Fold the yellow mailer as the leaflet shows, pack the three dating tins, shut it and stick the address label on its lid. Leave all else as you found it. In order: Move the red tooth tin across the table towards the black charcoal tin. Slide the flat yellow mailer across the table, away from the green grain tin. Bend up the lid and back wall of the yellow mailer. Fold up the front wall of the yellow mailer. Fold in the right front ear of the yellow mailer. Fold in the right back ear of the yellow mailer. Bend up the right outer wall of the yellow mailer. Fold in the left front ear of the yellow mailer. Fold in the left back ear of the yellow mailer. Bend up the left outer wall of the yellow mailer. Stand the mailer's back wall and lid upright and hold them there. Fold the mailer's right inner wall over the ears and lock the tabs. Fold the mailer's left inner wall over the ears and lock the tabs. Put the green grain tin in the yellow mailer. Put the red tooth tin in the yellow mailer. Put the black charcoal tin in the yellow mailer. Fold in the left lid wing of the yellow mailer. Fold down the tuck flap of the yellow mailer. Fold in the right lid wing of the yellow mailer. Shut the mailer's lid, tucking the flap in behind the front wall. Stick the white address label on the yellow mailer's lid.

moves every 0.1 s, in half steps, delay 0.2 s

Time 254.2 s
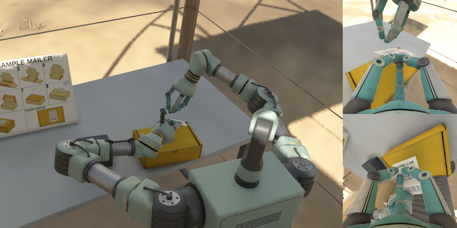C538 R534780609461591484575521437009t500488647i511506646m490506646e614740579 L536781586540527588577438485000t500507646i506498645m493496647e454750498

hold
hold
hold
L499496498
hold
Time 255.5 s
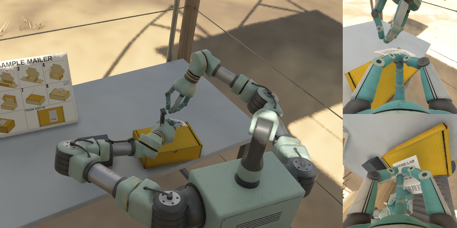C538 R534780609461591484575521437009t500488647i511507646m490506646e614740579 L536781586540527588577438484000t500507646i506498645m493496647e454751498

R501526496e493526498 L503546497500504500500e503532497
R500552494 L501540497e504538494
R499576492 L503534497e504536494
R500586494 L502530499e505532496
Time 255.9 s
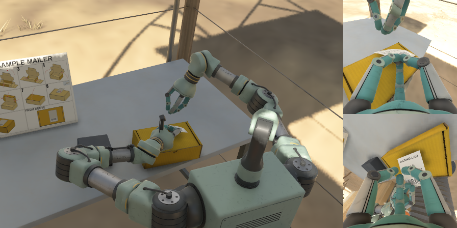C538 R534782609461591484575521437009t500488647i511507646m490506646e614741579 L536789586542527586576438482000t500507646i506498645m493496647e455757497

R502586493 L502522499
R502578493
R502564495 L501504497
R501548497
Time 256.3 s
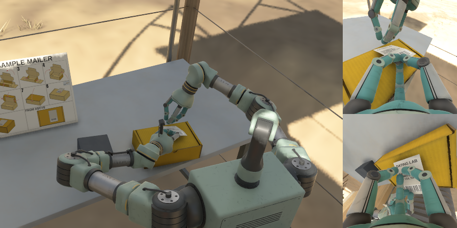C538 R533795608461591484575521437009t500488647i511507646m490506646e614749579 L536794586542527586576438482000t500507646i506498645m493496647e455762496

R501530497
Lt500494497i491504495m510507494
L501494497t500498499i497502498m504502498
Ri503501502 L502492499t500501500i501500500m499500500
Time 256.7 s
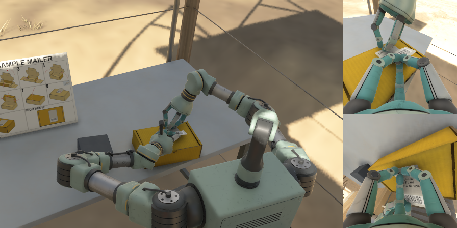C538 R533802608461591484575521437007t500488647i509505645m490506646e615755578 L537795586542527586576438482000t500507646i506498646m493496647e455762496

Ri504501503 L500490500t500502500i502499500m498499500
Ri504502503 Lt500503500i502499500m498499500
Ri505502503 L500494500t500504500i503498500m497498500
Ri506503503 Lt500512500i510493500m488494499
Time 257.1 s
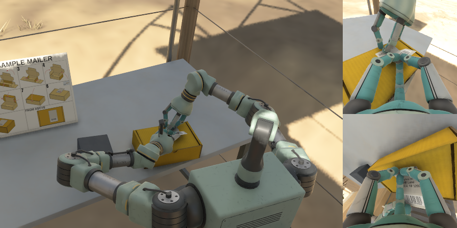C538 R534802608461591484575521437006t500488647i508505645m490506646e615755578 L537794586542527586576438482003t500510646i508497646m491494647e455762496

Ri506503504 Lt500512500i512492500m485492498
Ri507503504 Lt500509500m485492498
Ri508504504 Li506496501m490494499
hold
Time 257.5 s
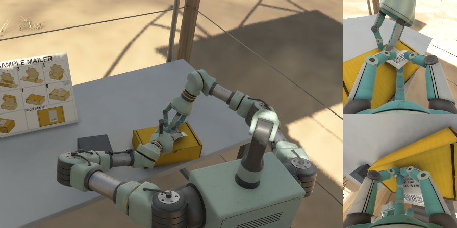C538 R534802608461591484575521437006t500488647i508505645m490506646e615755578 L537794586543527586576438482027t500521646i517491646m480489646e455761496

Ri509504504 Lt500501500m499497500
Lm501498500
Ri510505504 L501498496m502499501
L498498490m504499501
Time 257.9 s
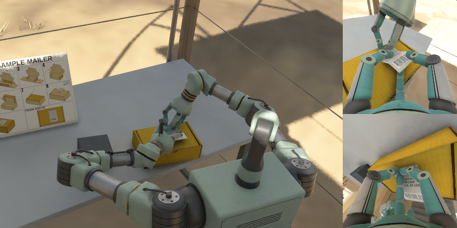C538 R534802608461591484575521437007t500488647i508505646m490506646e615755578 L537794586542527586576438482036t500524646i521488647m473486645e455761496

Ri510505504 L498498482m504500501
Ri511505505 L497496475m504501500
L499496473m504502500
L498496465m504503499
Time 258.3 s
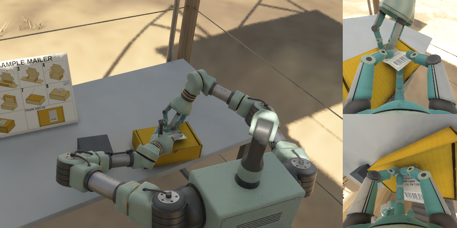C538 R533802608461591484575521437007t500488647i509505646m490506646e615755578 L536794585542527586576438482035t500524646i521488647m476485647e455761496

Ri511506505 L497496456m504504499
Ri512506505 L491492441m503504499
R502502495 L488484428
R504490488 L480464416
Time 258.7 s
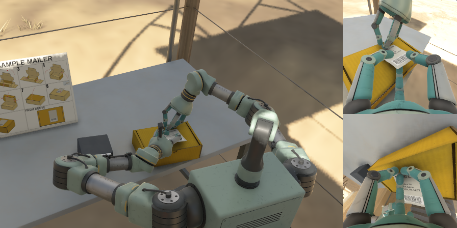C538 R533802608461591484575521437008t500488647i510505646m490506646e615755578 L536794580542527586576438482032t500524646i521488647m480487646e453762493

R507478478i511507505 L471446408m500501500
R510478458 L449438414
R513488442i507507503 L430440424m499500500
R511506447i502504501 L411444432
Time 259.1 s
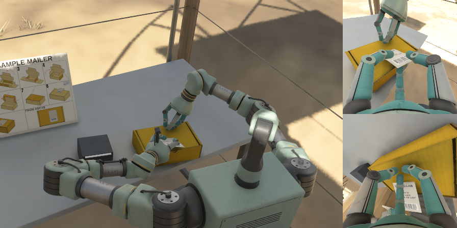C538 R533800607461591484575521437012t500488647i516507649m490506646e615755578 L532789568542527586576438482031t500524646i521488647m481489646e448760485

R507520466i499501499 L405446437
R503522484i497500499 L402448440m499500501
R501514491i497501499 L405450445m499499501
R504496488i499502501 L430462460
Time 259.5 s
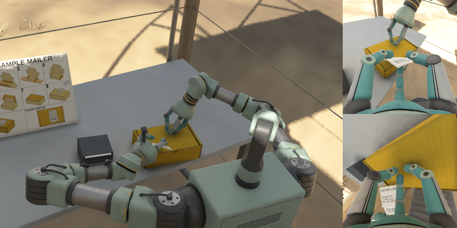C538 R535801600461591484575522437013t500488647i516508648m490506646e621756578 L519780557542527586576438482032t500524646i521488647m480489646e440750467

R506480481i500503501 L459476475
R515478465i500503501 Lm499500500
R521488454i499500500
R521506458i498498499
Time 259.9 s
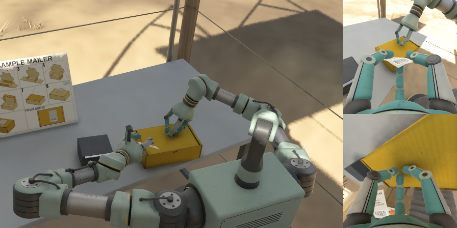C538 R535801598461591484575521437011t500488647i513509648m490506646e621757578 L508775551542527586576438482032t500524646i521488647m479488647e437743450

R514520474i498497499 Lm500500499
R506520487
R502510495
R505488492
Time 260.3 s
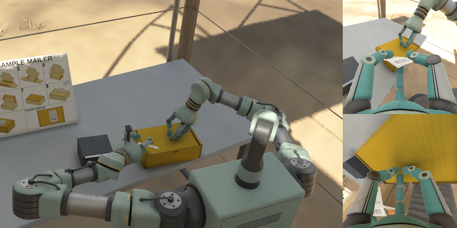C538 R538801593461591484575521437009t500488647i512507647m490506646e626758578 L508775551543527586576438482033t500524646i521488647m479488647e437743449

R509474484 Lm500499500
R514474469
R520486456
R518506462e519522495
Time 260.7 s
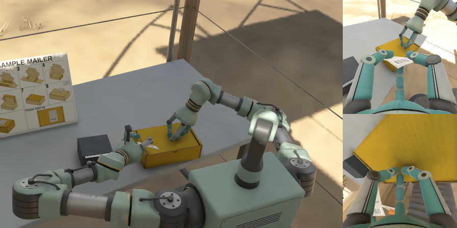C538 R538801591461591484575521437008t500488647i511506647m490506646e627759578 L507775551542527586576438482033t500524646i521488647m479488646e437743449

R512520474
R507520489
R502508495t500496500i504502500m496502500
R495480493t500491500i508505500m492504500 Lm501500501
